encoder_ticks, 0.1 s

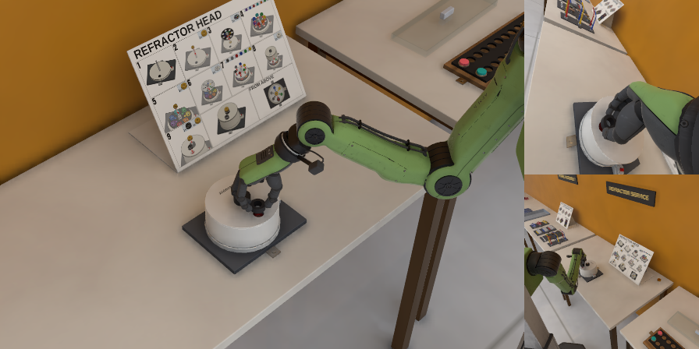R joints 20 -3 99 -82 -5, 579 -127 116, 0 0 -100, 100 9 0, 24, tips 15 27 124, 24 66 125, 6 66 125, -10 43 56. Torso joints 826. Base. Camera 548 982 1286, 2 -71 -70, -100 -3 1
2274,2010,3173,1118,1988,24,15,27,124,24,66,125,6,66,125,-10,43,56,826,0,0,2048

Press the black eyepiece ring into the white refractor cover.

2263,2010,3167,1139,1984,9,15,45,119,22,58,123,6,57,121,-10,43,56,827,0,0,2048
